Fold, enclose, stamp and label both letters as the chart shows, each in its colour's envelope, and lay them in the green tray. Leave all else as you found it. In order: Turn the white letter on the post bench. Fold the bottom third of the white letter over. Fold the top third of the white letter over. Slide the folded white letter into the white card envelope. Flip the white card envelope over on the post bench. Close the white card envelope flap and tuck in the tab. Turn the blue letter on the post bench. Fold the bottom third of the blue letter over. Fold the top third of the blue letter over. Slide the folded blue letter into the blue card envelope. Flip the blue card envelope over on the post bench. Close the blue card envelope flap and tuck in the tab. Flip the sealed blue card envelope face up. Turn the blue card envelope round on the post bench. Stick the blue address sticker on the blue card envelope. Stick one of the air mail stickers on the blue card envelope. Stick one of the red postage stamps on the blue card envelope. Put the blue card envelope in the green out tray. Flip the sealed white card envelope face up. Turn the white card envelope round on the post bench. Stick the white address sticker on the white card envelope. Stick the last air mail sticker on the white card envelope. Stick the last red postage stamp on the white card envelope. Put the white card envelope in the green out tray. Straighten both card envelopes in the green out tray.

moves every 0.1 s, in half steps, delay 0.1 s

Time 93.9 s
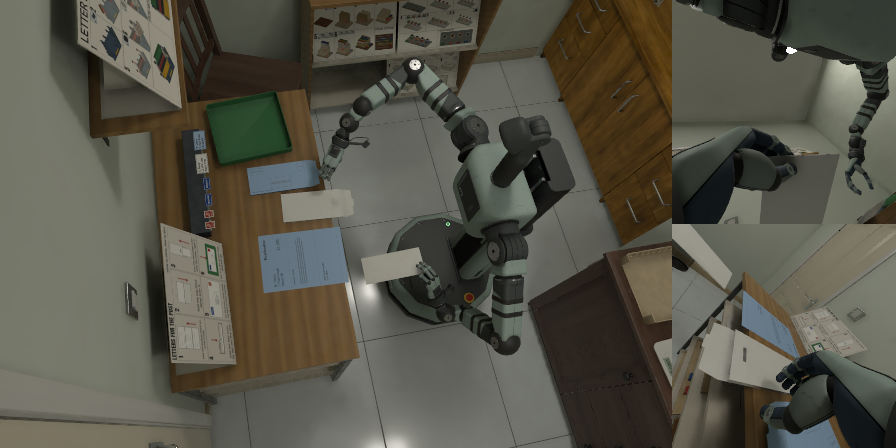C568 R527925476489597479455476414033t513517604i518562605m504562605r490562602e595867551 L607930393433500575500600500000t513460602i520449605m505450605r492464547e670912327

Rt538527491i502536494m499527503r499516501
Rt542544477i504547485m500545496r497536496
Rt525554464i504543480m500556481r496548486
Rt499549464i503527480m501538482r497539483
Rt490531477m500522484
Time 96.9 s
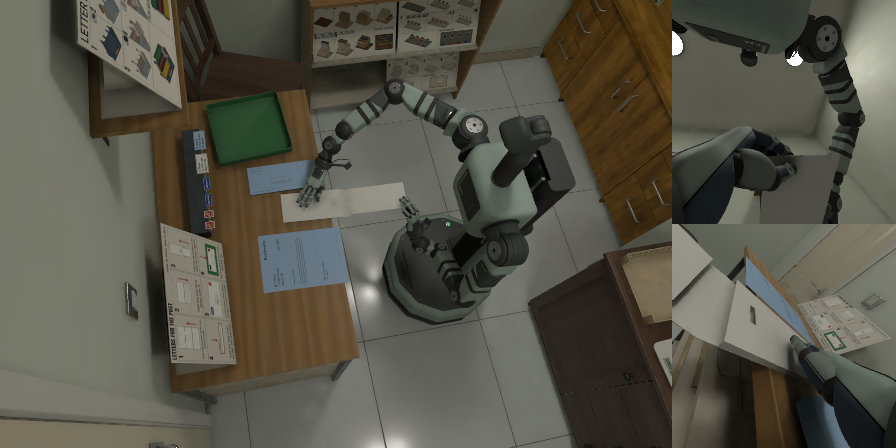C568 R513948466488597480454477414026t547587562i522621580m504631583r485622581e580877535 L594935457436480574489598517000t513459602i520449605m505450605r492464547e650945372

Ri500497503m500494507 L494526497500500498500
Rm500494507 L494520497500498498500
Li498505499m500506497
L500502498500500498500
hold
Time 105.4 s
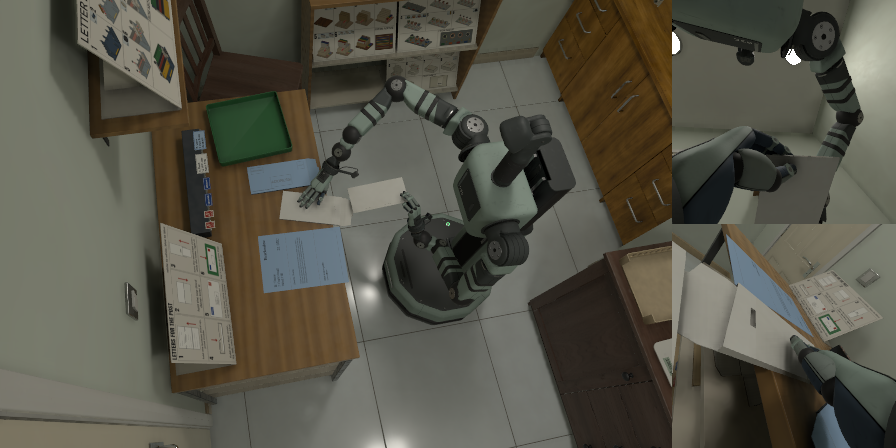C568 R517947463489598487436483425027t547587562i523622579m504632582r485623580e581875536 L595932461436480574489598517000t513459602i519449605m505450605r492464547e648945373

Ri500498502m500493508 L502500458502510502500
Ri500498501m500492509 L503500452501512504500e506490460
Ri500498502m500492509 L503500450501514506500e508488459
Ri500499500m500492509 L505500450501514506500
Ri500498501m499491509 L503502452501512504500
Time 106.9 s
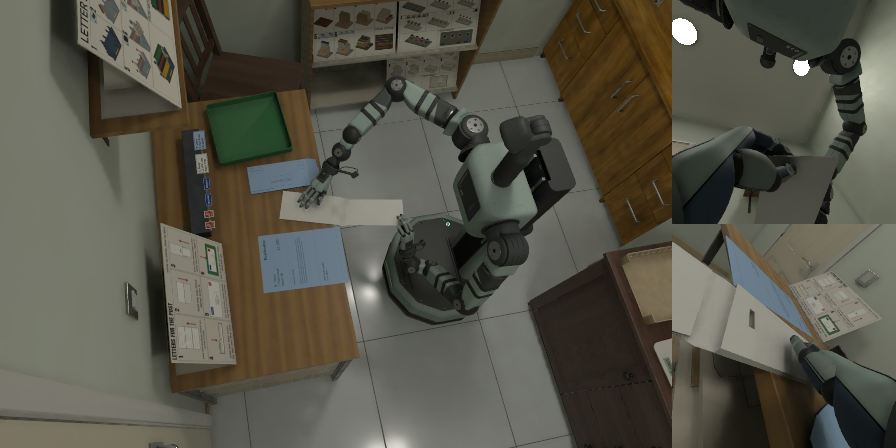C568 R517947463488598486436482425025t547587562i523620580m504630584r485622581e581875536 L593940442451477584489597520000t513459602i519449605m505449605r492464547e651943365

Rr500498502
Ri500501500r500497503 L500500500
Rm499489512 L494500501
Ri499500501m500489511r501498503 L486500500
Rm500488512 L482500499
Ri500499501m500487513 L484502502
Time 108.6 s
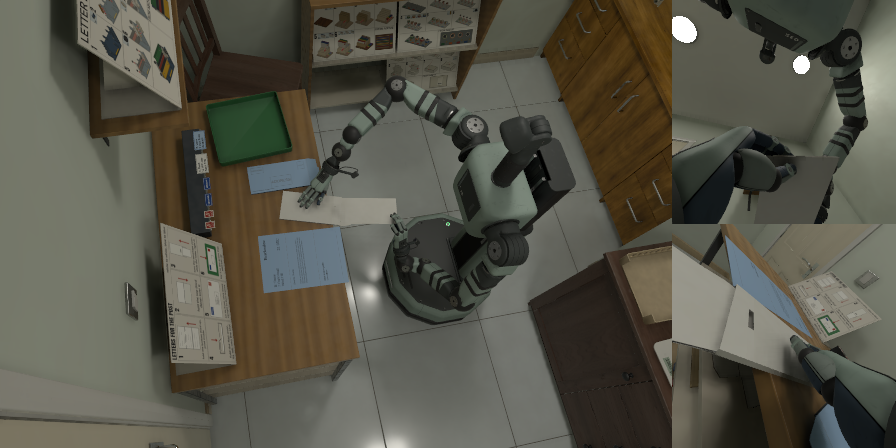C568 R517947463488598486436482425025t547587562i522620581m504629585r485621583e581875536 L586940443451477584489597520000t513459602i519450605m505449605r492464547e647944368

Rm500488512r501499502 L481500489500506502500
Ri500501499 L479500491500506502500
L473500492502506502500
Ri500499500r500499501 L467500491502504502500
Ri500500499 L465500493500504502500
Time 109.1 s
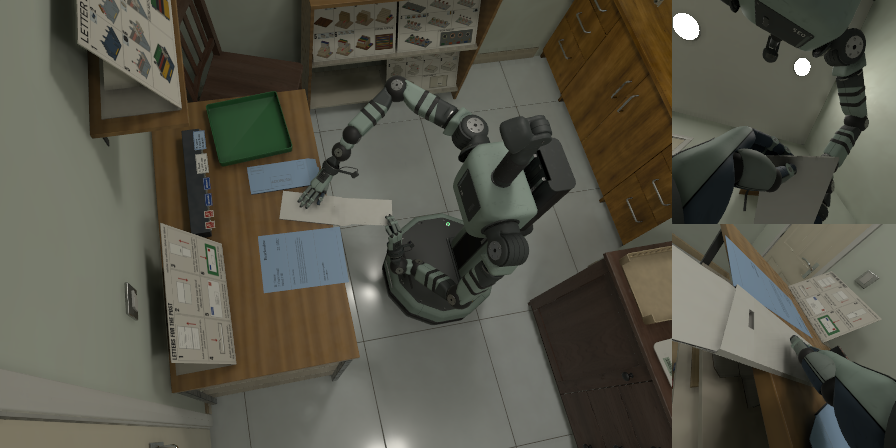C568 R517947463488598486436482425026t547587562i523622580m504630585r485621582e581875536 L580940441456476586488597521000t513459602i519450605m505449605r492464547e644944372

Ri500499500 L463502493499504504500
L463502493499504504500
Ri500500501m500487513 L465500493500504502500
Ri500500501 L469500493500504502500
L475502494500502502500
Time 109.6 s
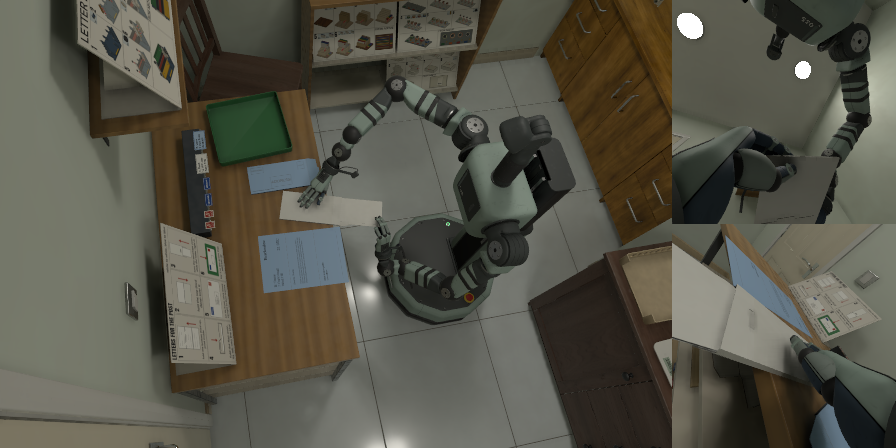C568 R517947463488598486436482425026t547587562i523621580m504630585r485622582e581875536 L571940440460475588486597521000t513459602i519449605m505449605r492464547e638943379

Rm500486513 L484500498
hold
hold
L500500498
R504516503m500487512
R504512503 L500500498
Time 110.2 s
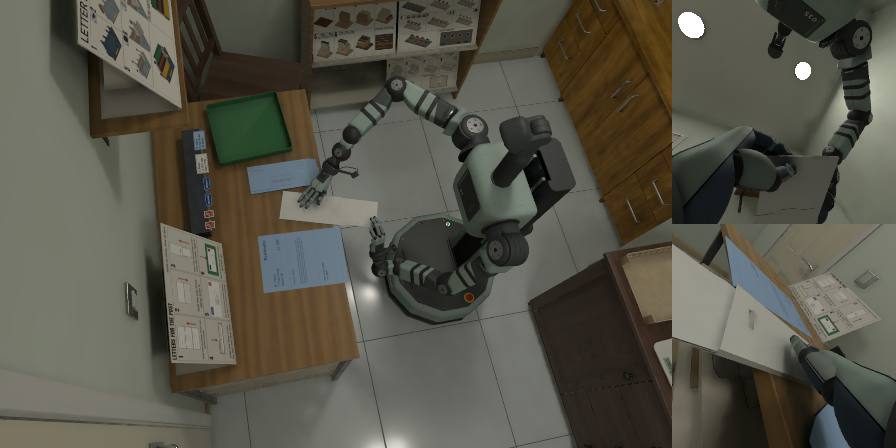C568 R517947463488598486436482425025t547587562i523621581m504629585r485621582e581875536 L568941439461475589485597521000t513459602i519449605m505449605r492464547e636943381

R504506503 L500500500502500502500
R504504503507498495500m500487511r501499500 L499500510502494502500
R501506504505496495500r500500499 L497500524500490502500
R499508508505488497500r500501499 L493498531500488500500
R494512511502482498500m502488510 L489500533500486500500
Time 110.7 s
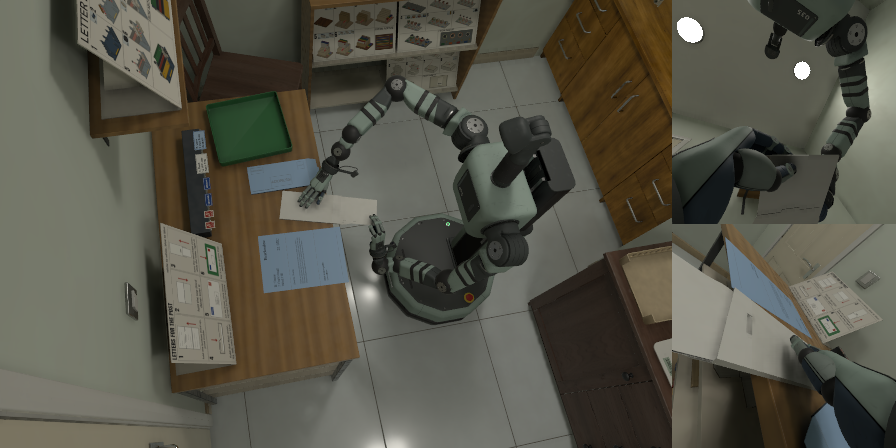C568 R517946463489598487438483424024t547587562i523621581m502626588r486620583e581874536 L567941442457474586483596520000t513459602i519449605m505449605r492464547e636943383

R490514513500478500500 L491500531500484502500
R492514511500476500500m504489510 L491500531498484502500
R495512509502480498500m504489509 L489500531498486500500t500493497i500507498m499506499
R497512508502484498500m505490509 L485500530500486500500
R499514504 L483502530500484500500
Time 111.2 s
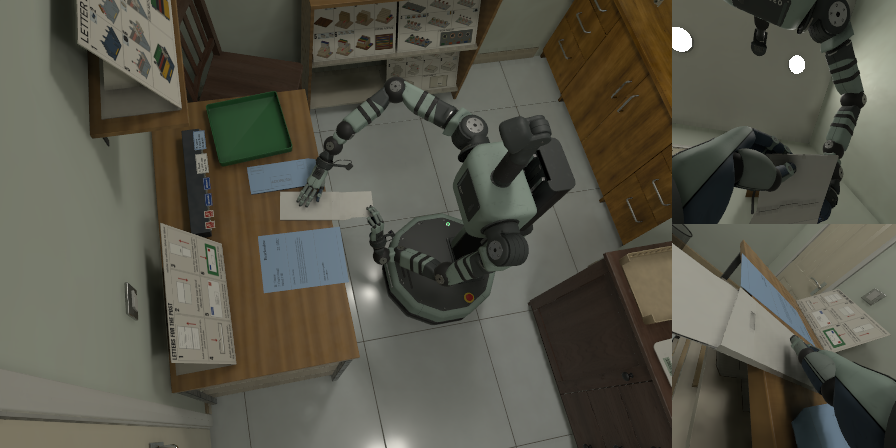C568 R514946466489598482452479415024t547587562i523621581m501626588r485621582e580875535 L564941452445474579479596518000t514458602i520448605m505449606r492464547e635943392

R504514503m506491508 L482502528500486502500
R506516503m506491508 L477502519498490500500
R504516503m506491508 L471502508498492500500e485492518
R504516501m506491509 L470502496500496500500t499495498m500507497e484492510
R504516501 L473502490500500500500e483490506
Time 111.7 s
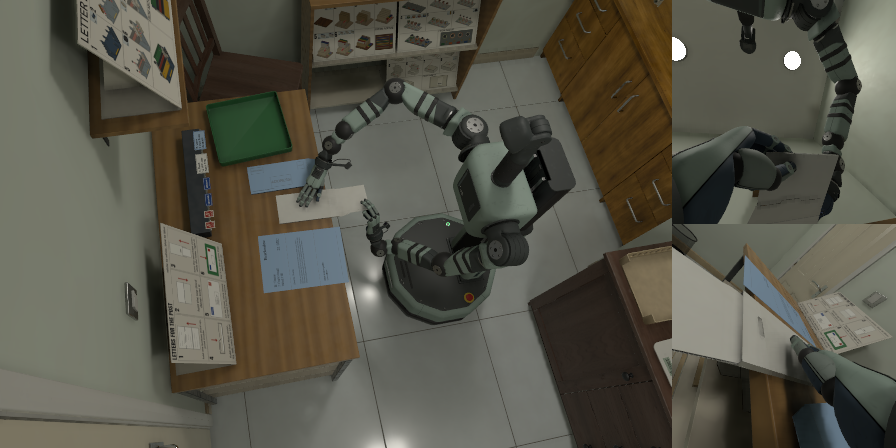C568 R513947466489598481453478414025t547587562i523621581m503629585r485622582e580876535 L558941456439473574477596516000t514457602i521448605m505448606r492464547e633942399

L483502491e488492502
Rm505490510
Rm505489511
hold
Lt498497499i499506498m500505498
L498498498t499499499i500502499m500502499
L502494498500500498500t500501500i500499500m500499500
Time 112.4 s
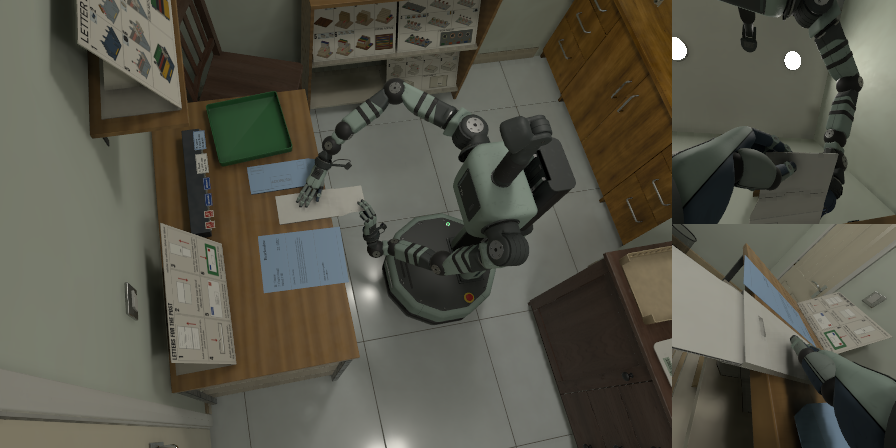C568 R513948466489598481453478414026t547587562i523621581m504630585r485622581e580876534 L556940455439473574477596516000t514458602i521447605m505448606r492464547e631941399

Rm504488511
Rr499499501 Li500499500m500499500
Rm503488512 Lt500501500i500499500m500499500
Ri499499500 Lt500503500i500497500m500497500
Rm503488512r499499501 L502498498t499513501i500493500m500494499r500501502
L504498499t499517502i499493500m500494499r500501504
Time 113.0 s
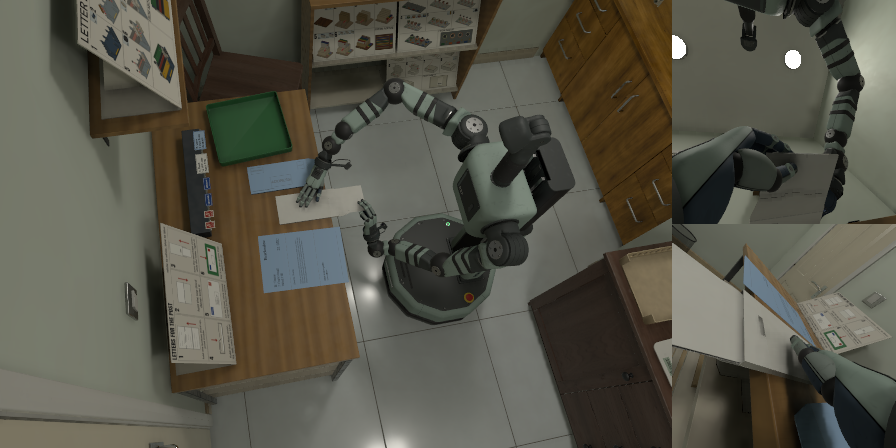C568 R513948466489597481453478414026t547587562i523621581m504630585r485622582e580876535 L556940455439473575477596516002t514460602i521445605m505446606r492464547e631941398

Ri499498501m503488511 L519498497t499515502i499496500m500497499r500501504
Ri500499501 L535498493t499510502i499500500m501500500r500501505
Ri500500501 L550496491496500497500i500502500m500501500r500501505
Ri501502499m503488512 L556488490493498495500i500503500
R498512500i501501500 L548476489486496486500t500501500
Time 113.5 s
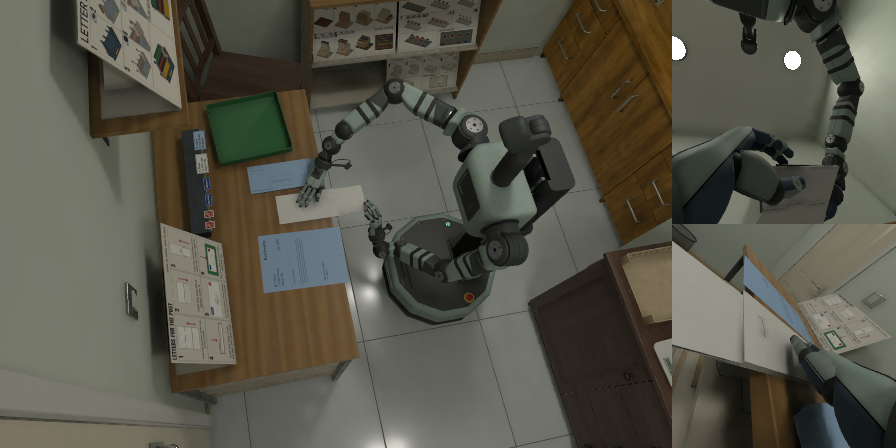C568 R513948466489597481453478414025t547587562i522620581m504629585r485622582e580876535 L562939454439475575478596515025t513478605i520440605m506442605r492466553e636944391

R492512499i500499501m503487512 L534466489479494475500r500500501
R484512496m502488511 L526464488472492468500e467444370
R477514495i500499501 L518460486468492459500e463428379
R472514496m499489510r501500500 L511458483464490454500
R474514496m496489510 L507460483462490454500
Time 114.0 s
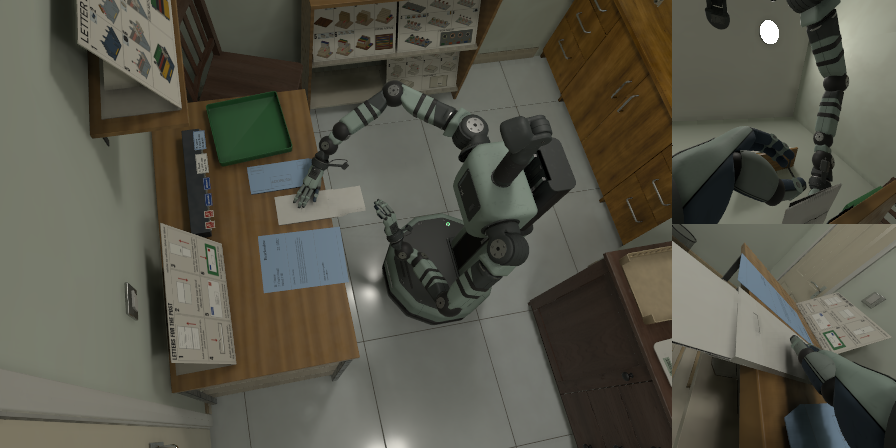C568 R509947465489597480454477414025t547587562i523620581m510628586r485621582e577877530 L572931451432514572508599489024t513479605i520442605m505442605r492466555e631929353

R480514497m494489511 L503466482462490454500
L497470481461490452500
Rm492489511 L491474478462490454500
Rm493489511 L487480478464492456500
Rm492489511 L487482480466492459500
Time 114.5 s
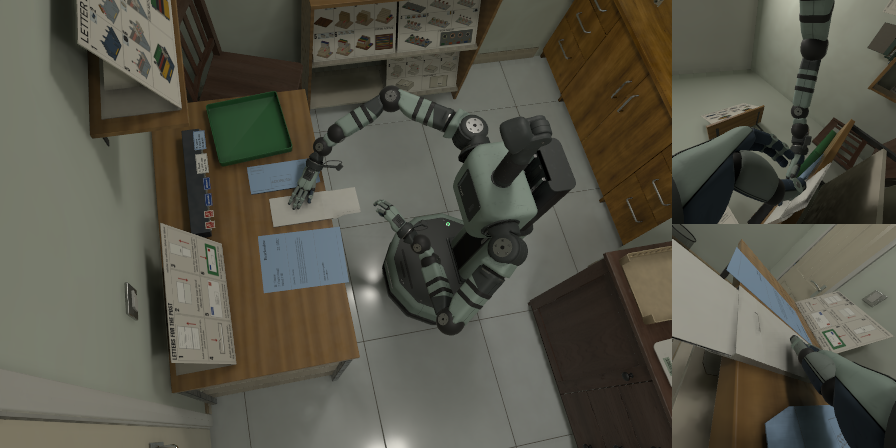C568 R506948464489597480455477414025t547587562i523621581m509629586r485621582e576877527 L572925446441560554545580461024t513479605i520442605m505442605r492466555e626915341

Rm494489511 L486484482471490463500
Rm493488511 L486486484476492468500
R499512506m493489510 L488488486478494470500
Rm492489510 L488490484478492472500
Rm492488510 L490492486479492475500
